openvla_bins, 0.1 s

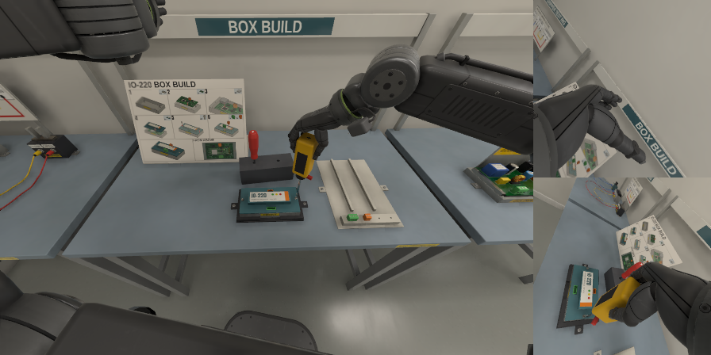R 90 -58 416, 0 68 74, -84 -39 36, 35, tips 11 16 104, 13 64 105, 2 64 105, -10 64 102, -23 59 91. L -159 -320 309, 52 -62 58, 85 36 -38, 81, tips 13 10 103, 18 -89 104, 3 -89 105, -11 -90 102, -24 -88 86. Base. Camera 496, 0 -67 -74

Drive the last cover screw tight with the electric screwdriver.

128 129 128 128 128 128 62 128 128 128 128 128 128 128 128 128 128 128 128 128 128 128 128 128 128 128 128 128 255 128 128 128 128 128 128 128 128 128 128 128 128 128 128 128 128 128 128
